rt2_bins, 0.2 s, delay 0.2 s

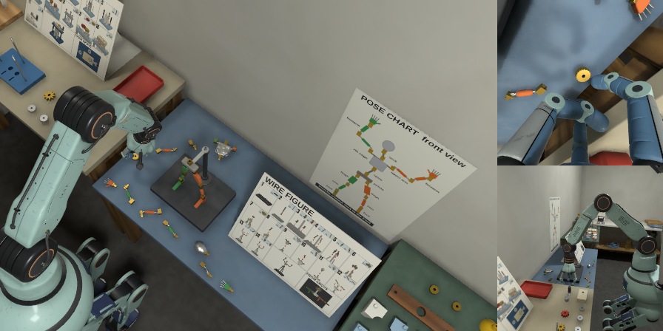R 427 120 725, -5 23 -97, -18 96 24, 34, tips 0 25 103, 22 13 144, -22 12 144. Base. Camera -13 -545 2192, 40 21 -89, 62 -78 9

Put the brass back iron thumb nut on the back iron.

0 128 130 115 128 128 128 182 128 128 130 128 128 128 128 128 128 128 128 128
